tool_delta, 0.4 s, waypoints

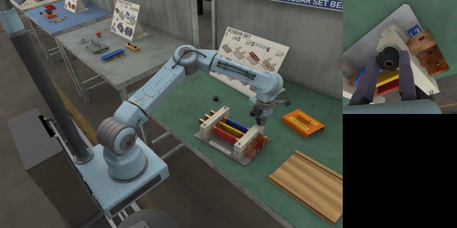R 295 718 766, 0 100 0, 35 0 -94, 29. Camera 824, -8 63 77, 99 12 0

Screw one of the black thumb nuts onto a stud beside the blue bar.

R489496501500500596471
